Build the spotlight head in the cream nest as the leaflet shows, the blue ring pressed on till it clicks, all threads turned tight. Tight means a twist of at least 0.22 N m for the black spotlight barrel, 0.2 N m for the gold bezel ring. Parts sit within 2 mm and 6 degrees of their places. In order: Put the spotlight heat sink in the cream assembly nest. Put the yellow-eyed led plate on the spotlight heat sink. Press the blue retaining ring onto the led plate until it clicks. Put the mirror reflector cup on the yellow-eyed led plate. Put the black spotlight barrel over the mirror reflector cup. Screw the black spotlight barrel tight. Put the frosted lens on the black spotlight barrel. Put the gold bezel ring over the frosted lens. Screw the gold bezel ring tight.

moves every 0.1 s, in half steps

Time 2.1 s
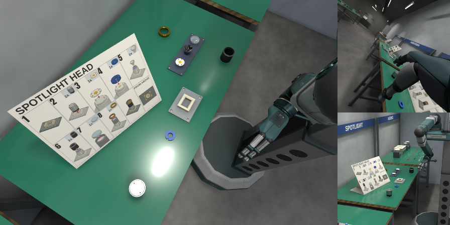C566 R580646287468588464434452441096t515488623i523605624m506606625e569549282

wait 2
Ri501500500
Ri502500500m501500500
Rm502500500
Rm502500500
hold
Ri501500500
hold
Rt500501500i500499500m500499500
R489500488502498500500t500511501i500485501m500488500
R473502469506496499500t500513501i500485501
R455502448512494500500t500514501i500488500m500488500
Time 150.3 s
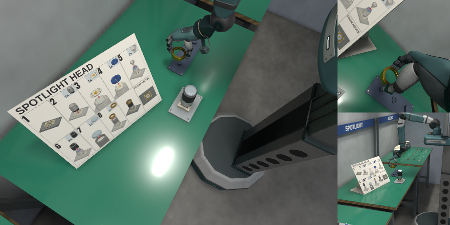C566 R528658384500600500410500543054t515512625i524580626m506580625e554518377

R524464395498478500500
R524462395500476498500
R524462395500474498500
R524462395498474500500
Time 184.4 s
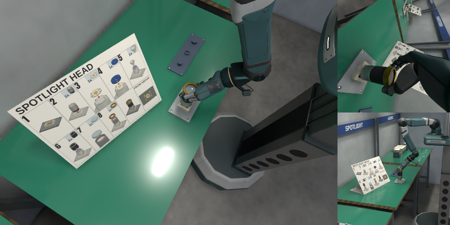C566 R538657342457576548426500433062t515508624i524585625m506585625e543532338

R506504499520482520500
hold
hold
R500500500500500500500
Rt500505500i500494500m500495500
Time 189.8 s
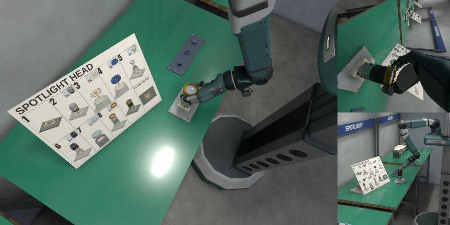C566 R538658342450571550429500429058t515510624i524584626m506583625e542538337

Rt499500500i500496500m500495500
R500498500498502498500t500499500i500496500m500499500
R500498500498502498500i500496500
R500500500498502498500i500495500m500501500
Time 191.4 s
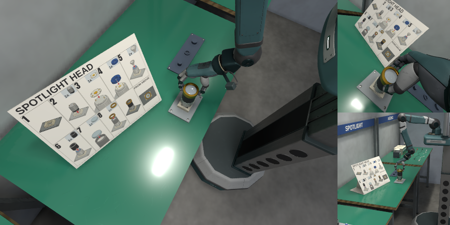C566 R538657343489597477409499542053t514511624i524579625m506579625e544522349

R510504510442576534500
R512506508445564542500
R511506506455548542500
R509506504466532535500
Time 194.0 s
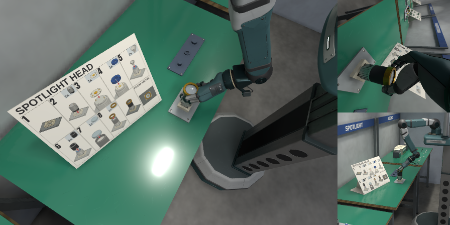C566 R538658342452572550428500430062t515508624i524585626m506585625e542536337

R502502500508494509500
hold
R500500500
Rt500506500i500496500m500495500
R500500500500500498500
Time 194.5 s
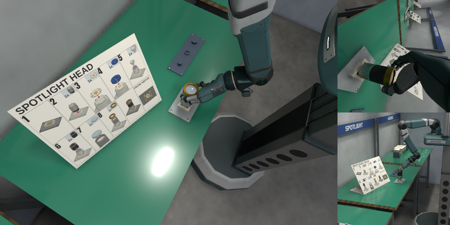C566 R538658342450570550429500429060t515509624i524584626m506584625e542539337

R500500500498502498500t500501500i500496500m500495500
R500500500498502498500t500499500i500495500m500501500
R500500500497502496500i500495500m500501500
Rt500501500i500500499m500499500
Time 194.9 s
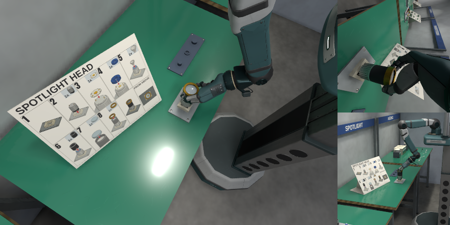C566 R538658342451572550429500430057t515509624i524580626m506582625e542538337

R500498502498502498500t500506500i500499500m500497500
R500498502498502498500t501511499i499497499m500495499
R498500500495504497500t501512500i499495500m500495499
R496498501485514487500m500495499
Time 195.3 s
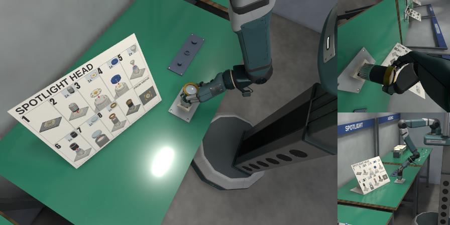C566 R538658342454574549427500431054t515511624i524580625m506580625e542537337

R495494503473526477500t501511499i500494500m500494499
R491494506455546470500
R489494508444564466500
R490494510437576472500t502511499
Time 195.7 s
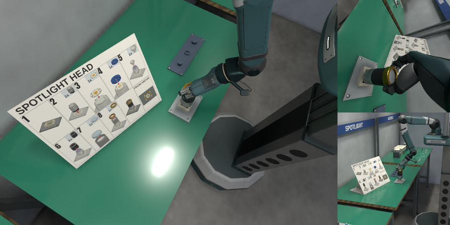C566 R538658343483593534410499457053t514511624i524580626m507580625e544524341

R492496512435586482500
R496496513435590493500
R500498512435592503500
R504502511438590514500
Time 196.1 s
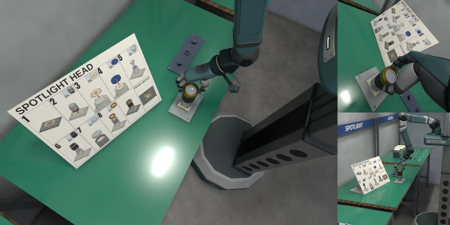C566 R538657343498600492402499520053t514511624i524580626m506579625e545520347

R509502513438586525500
R510504510442576534500
R512506508445564542500t503511499i499494499
R511506506455548540500
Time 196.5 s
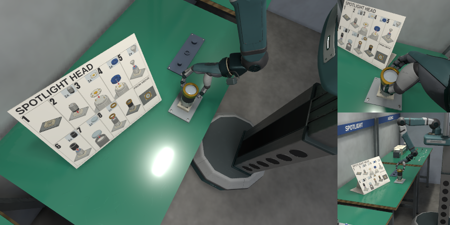C566 R538657344469588464424500565053t514511624i524580626m506579625e543534352

R509506504466532535500
R504504501482516522500
hold
hold
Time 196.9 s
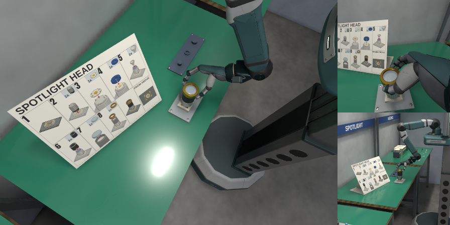C566 R538658344445571456438500579054t514511624i524579625m506579625e544546353

hold
Rt502506500i499497500m500498500
R500500500501498496500t499500500i500499500m500499500
R498498498513490485500t500498500i500502500m500502500
R493496497525476473500t500496500i500504500m500504500
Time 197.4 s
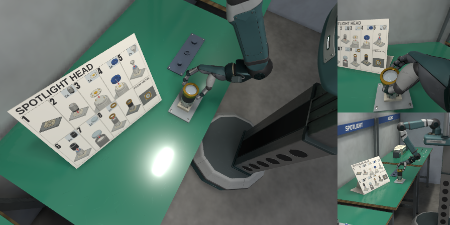C566 R539658344449575457436500577056t514509624i524580626m506580625e544543353

R489494496540460464500i500504500m500504500
R489494494551444459500t500499500i500504500m500503500
R490494492558428462500i500502500
R492494489561418469500m500501500
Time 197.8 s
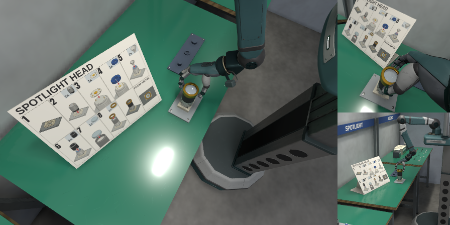C566 R538658344485596475412499547063t514507624i524585626m506584625e544525350

R493496487564410481500t501501500
R497498486566406491500
R502500487566408503500
R507502486566410513500
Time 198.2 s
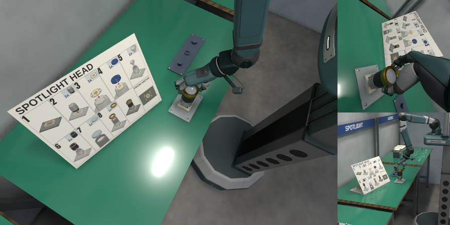C566 R538657343496598517402499482062t515508624i524585626m507585625e544520344

R510504488564418526500
R510506490562428533500
R511508494552446535500
R509506496539464531500
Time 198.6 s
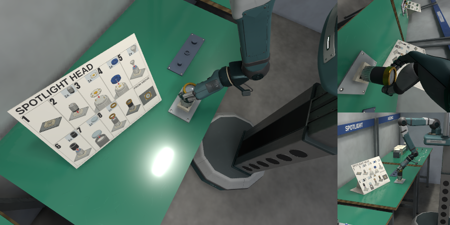C566 R538658342461579547424500436062t515508624i524585626m506585625e543533338

R506504499520482518500
R502502500507494507500
hold
hold
Rt500506501i500495500m500495501
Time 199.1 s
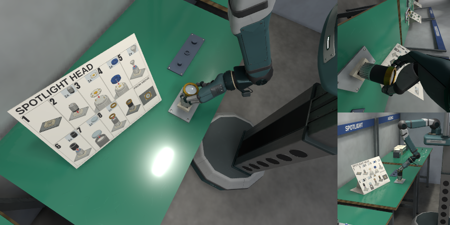C566 R538658342450571550429500429062t515508624i524585626m507585625e542539337

R500498500498502498500t500506501
Rt500505500m500495500
R500498500498502498500t500498500i500495500m500500499
R500500500498502498500t500502499i499498499m500498499
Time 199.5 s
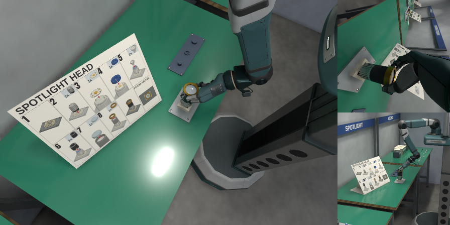C566 R538658342452572550428500430056t515510625i524581626m507581625e542538337

R500500500498502498500t500507499i499497499m500496499
R500500502498502498500t500512499m500495499
R500498502495504495500t500510499i500496500
R496496503485514487500t500511499i500494500m500493499
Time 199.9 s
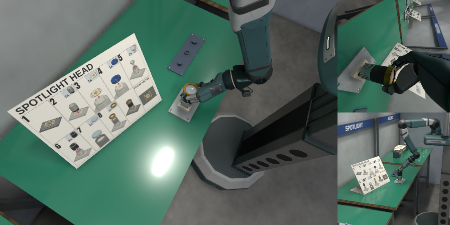C566 R539658342454574549427500432054t515511624i524581625m507581625e542537337

R493494504473526477500
R491494506455546470500
R489492508445564468500
R490492510438578474500
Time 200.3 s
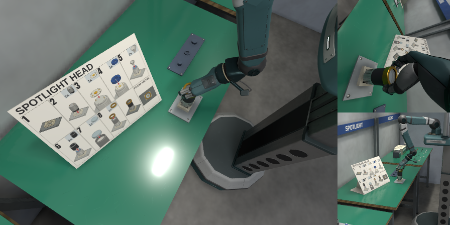C566 R538658343483593534410499457054t514511624i524580625m507580625e544524341

R492494512435586482500
R496496513435590493500
R500498512435590503500t502511499
R504500511438588514500
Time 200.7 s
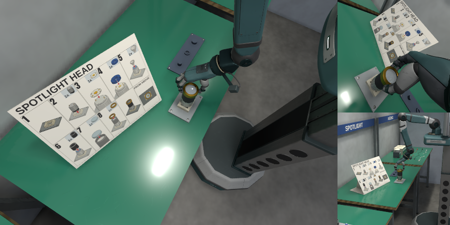C566 R537657343499600498401499512053t514511624i524579625m507579625e545520348

R508502511438584525500
R510506510442576534500
R512506508445564540500
R511506506455548540500t504511500
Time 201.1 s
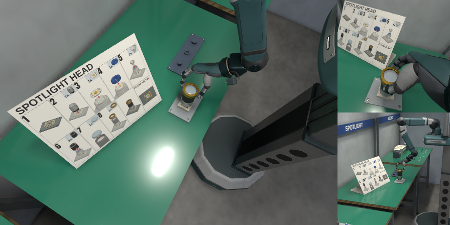C566 R538657344464585462427500569053t514511624i524579625m507579625e543534352

R509506504466532535500
R506504501482518522500
hold
R500500500
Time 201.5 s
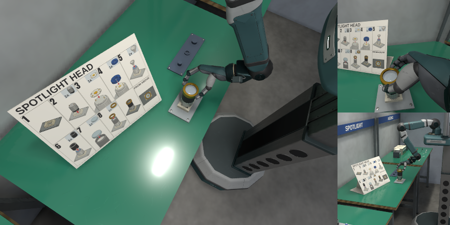C566 R539658344444571456438500579054t515511625i524580625m507579625e544546353

R500500500500500500500
Rt502509500i499496500m500496500
Rt501503500i500499500m500499500
R498500500504498497500t500499500i500501500m500501500
R496498499513488485500t500497500i500503500m500503500
R493496497525476473500t500497500i500504500m500504500
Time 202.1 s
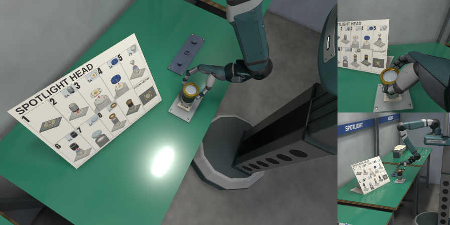C566 R538658344446573457437499578057t515509625i524581626m507580625e544543353

R491494494540460464500
R489494494551444459500t500499500i500503500m500503500
R490494492558428462500t500501500
R492494489561418469500
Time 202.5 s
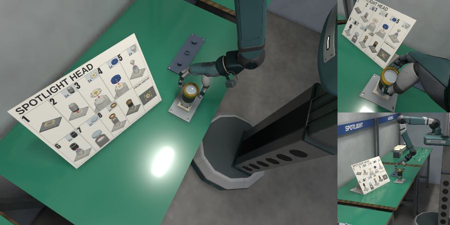C566 R538658344485596475412498547063t515507625i524585626m507585625e544525350

R496496489564412481500
R497498486566408491500
R502500487566408503500
R505502487566410513500
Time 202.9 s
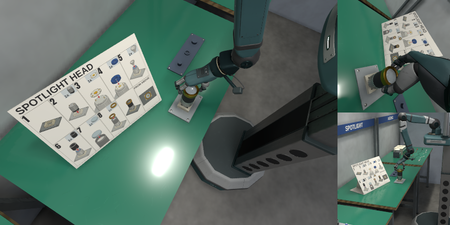C566 R538657343495598517402498482062t515508625i524585626m507585625e544520344

R510504488566418524500
R510506490562428533500
R511508494552446535500
R509506496539464531500
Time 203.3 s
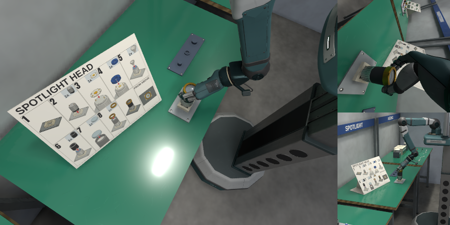C566 R538658342460579547423500436062t515508625i524585626m507585625e543533338

R506504499520482520500
R502502500
hold
R500500500500500500500
Rt500504500i500496500m500495501
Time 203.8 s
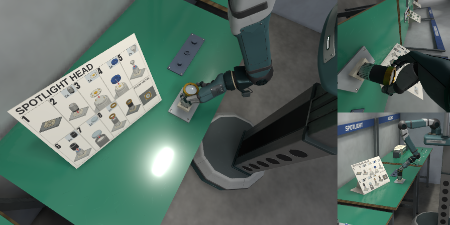C566 R538658342450571550429499430062t515508625i524585626m507585625e542539337

R500500500500500498500
Rt500504500i500496500m500495500
R500498500498502498500t500498500i500495500m500498500
R500498500498502498500i500495500m500500499
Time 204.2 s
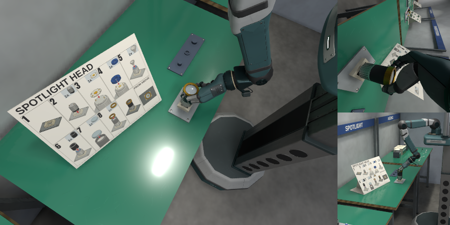C566 R538658342450571550429500430057t515510625i524581626m507581626e542538337

R500500500497502496500t500500499i499500500m500499500
Rt500506500i499500500m500498500
R500500502498502498500t500511499i499498499m500496499
R500498502495504497500t501511500i500494499m500494499
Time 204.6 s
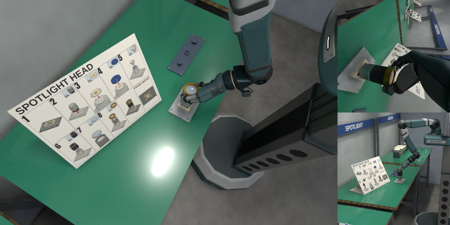C566 R538658342452573549428500431055t515510624i524580626m507580625e542537337

R496496503485514487500
R493496504473526477500t501510500i500493500m499493499
R491494506455546470500
R489494508442564467500t501511499
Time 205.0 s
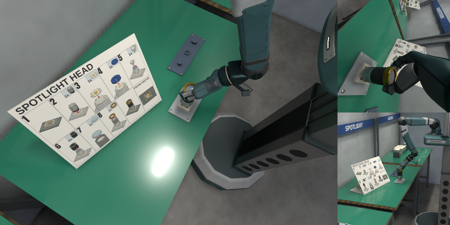C566 R538658342472587541416499446054t514510625i524579626m506579625e543528340

R490494510437578472500i499494499
R492496512435586480500
R496496511435590493500
R500498512438590504500
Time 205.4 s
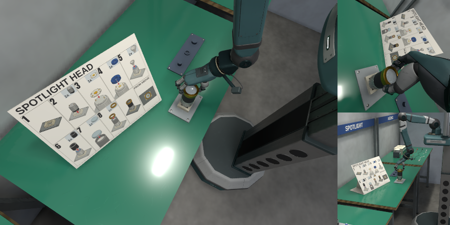C566 R537658343500600503400500503053t514511624i524579625m506578625e545519346

R505500513438588514500
R508502511438584525500
R510504508442576534500
R512506508445564542500t504511499
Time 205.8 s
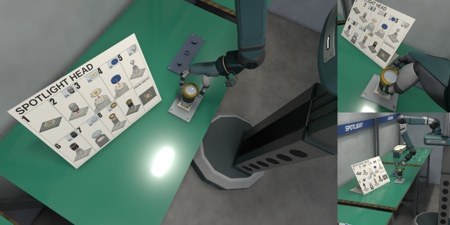C566 R538658344475591467420500560053t513510624i524579625m506578625e544529351

R511506506455548540500
R509506504466534535500
R506504501480518522500
hold
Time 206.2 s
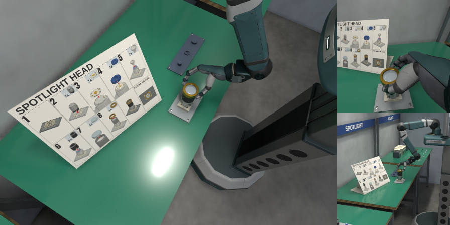C566 R538658344445572457438500579053t515510624i524579625m506578625e544545353

hold
hold
Rt501506500i499497500m500498500
R500500500504498497500t499500500i500499500m500499500
R498498498511490485500t500498500i500502500m500502500
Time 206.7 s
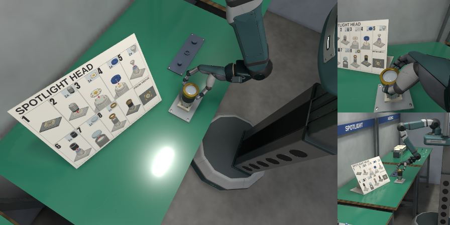C566 R539658344447573457437500578055t514509624i524579626m506579625e544545353

R493496497524478475500t500496500i500504500m500504500
R491494496536462466500i500504500m500504500
R489494494545448460500t500498500
R490494492552436463500t500501500i500503500m500503500
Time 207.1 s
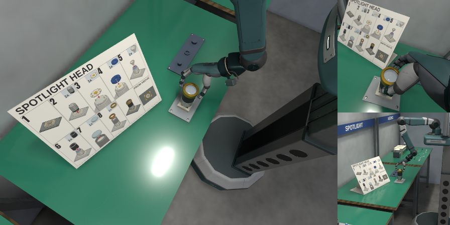C566 R538658344478593469417499556062t514506624i524584626m506583625e544530351

R490494492555426471500
R494496489559420478500t501502500
R496498489556418487500m501501500
R500498490550428494500
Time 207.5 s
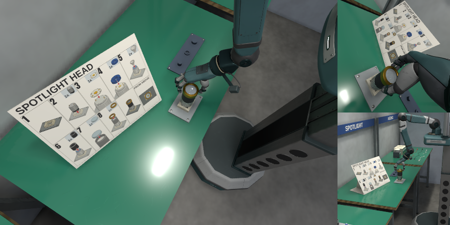C566 R538658343500600504400500502063t515508624i524585626m506585625e545520347

R500500492539444500500
R501500494523468502500
hold
R500500498500498500500
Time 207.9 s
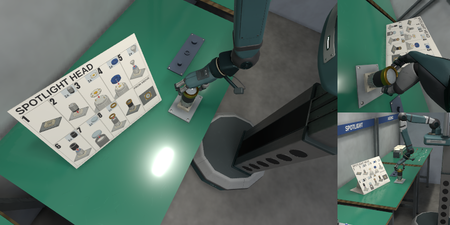C566 R537658343497598518402500481063t515508624i524585626m507585625e545519344

hold
Rt500505500i500495500m500495500
R500500500498502500500
R500500500498504500500t500505500m500495500
R500500502498504498500t500499500i500495500m500495500
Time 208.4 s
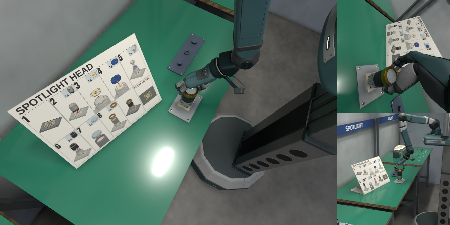C566 R538658343497599517402500483056t515510624i524581626m507581625e545520344

R500500502498504498500i500495500m500501500
R500500500498504500500t500502500i499500500m499500500
R500500500498504500500t501508500i499500500m500499500
R500500502498504498500t501512499i499497499m500495499
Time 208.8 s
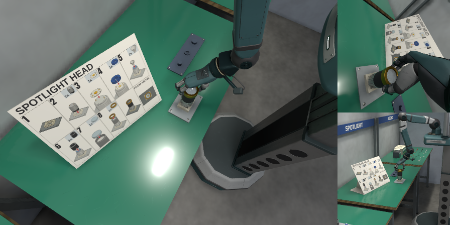C566 R538658343498599515401500486055t515511624i524580626m506581625e545519344

R500498502494508499500t501512499i500495499
R499498504482526500500i500494499m500494499
R499500506467548500500t501511499
R500500508462558504500
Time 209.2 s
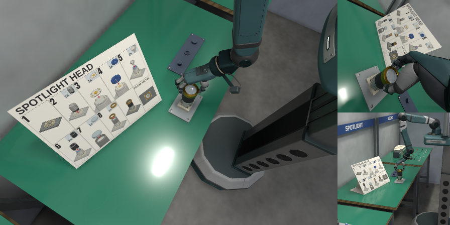C566 R538658343500600499400500509053t514512624i524579625m507580625e545519346

R502500510462556505500
R501500506476536505500
hold
hold
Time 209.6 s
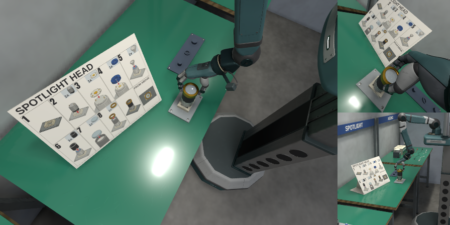C566 R538658343495599486405500530053t514512624i524579625m507580625e545521348

R500500500500500500500
Rt502508500i499496500m500495500
Rt501503500i500499500m500498500
R500500500504494499500t500499500i500501500m500501500
R500500498514480497500t500497500i500503500m500504500
R499500494525462495500t499497500i500504500m500504500
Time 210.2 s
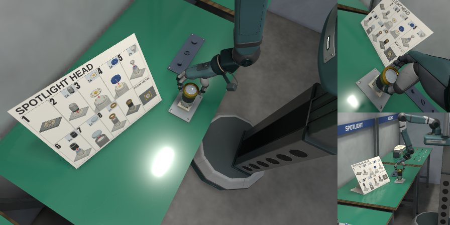C566 R538658343497599489403500524057t515510624i524581625m507582625e545521348

R498500492538444496500
R500500490547432499500
R504500489550428506500i500502500
R506502489551430512500t501500500
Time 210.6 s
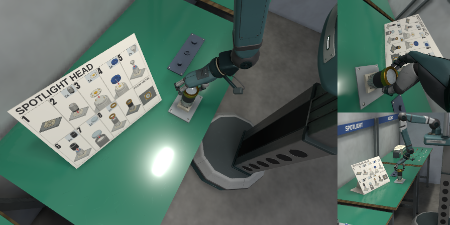C566 R538658343495598520402499479062t514508624i524584625m507585625e544520344

R506502491544442516500
R505502493534458516500
R504502497518476509500i499500500m500501500
R502502500507492503500
